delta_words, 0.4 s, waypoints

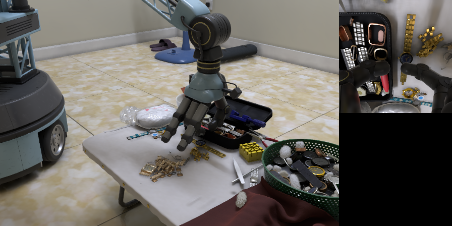R 97 439 859, 0 100 -1, -76 0 -65, 18, tips 0 -22 158, 30 122 159, 0 20 160, -30 123 159. Camera 723, -1 41 91, 100 1 0

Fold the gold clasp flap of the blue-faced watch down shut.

R up 30 tipaway 0 open 1t500500499i500503497m500502500r500503498
